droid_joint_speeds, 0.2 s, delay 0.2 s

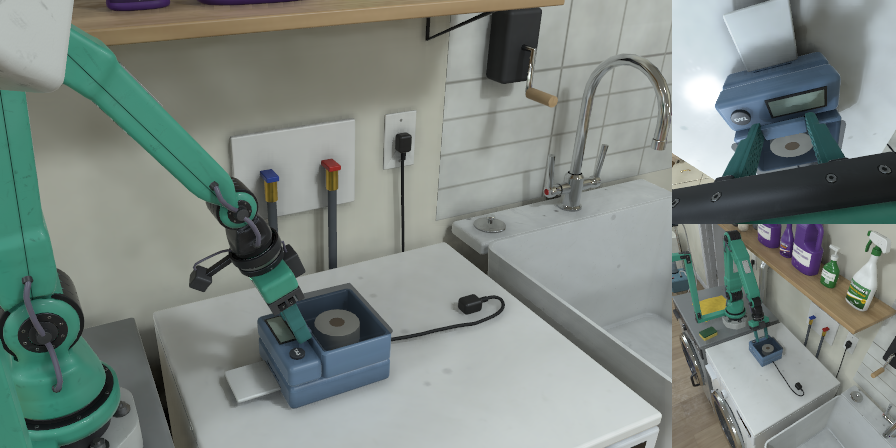R joints -3 -2 146 16 3, 316 18 948, 35 2 -94, -1 100 2, 50. Camera 56 -704 1498, 37 81 -46, 91 -41 -1

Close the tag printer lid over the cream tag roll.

[0.00, 0.02, 0.01, -0.04, 0.00, 0.59]
